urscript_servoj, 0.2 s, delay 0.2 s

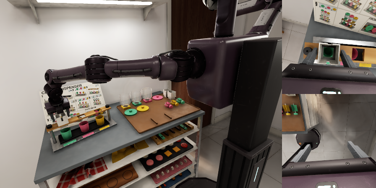R joints 7 144 -8 102 -78 52 97, 361 -468 1211, 0 0 -100, 7 -100 0, 110. L joints 103 71 -120 43 -55 22 -99, 525 711 964, 41 7 -91, 18 -98 0, 68. Torso joints 744. Base. Camera -354 597 1355, 84 -40 -36, -46 -89 -8
servoj([0.1233, 2.5081, -0.1318, 1.7839, -1.3576, 0.9121, 1.6944]) # right
rq_move(0) # right
servoj([1.7937, 1.2467, -2.0945, 0.7574, -0.9555, 0.3769, -1.7325]) # left
rq_move(97) # left
set_torso([0.744])
set_base([0.000, 0.000, 0.0000])

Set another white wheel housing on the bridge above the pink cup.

servoj([0.1238, 2.5075, -0.1326, 1.7839, -1.3575, 0.9118, 1.6939]) # right
servoj([1.8890, 1.2481, -2.0942, 0.7517, -1.0532, 0.3476, -1.7803]) # left
set_base([0.000, 0.000, -0.0002])
